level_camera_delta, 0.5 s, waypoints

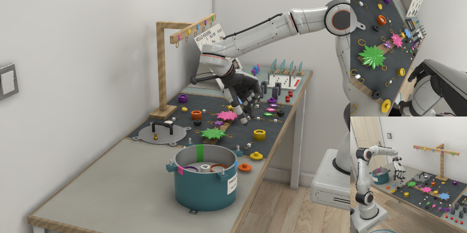R 251 653 1599, 37 89 -26, 41 9 91, 46, tips 21 20 176, 21 113 178, 9 62 105, -14 57 94, -30 55 85. Base. Camera 790, -1 37 93, 100 3 0

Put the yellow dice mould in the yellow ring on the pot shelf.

R559545602501526482499t500501500i500500500m500500500r500500499l499501499 B500500500
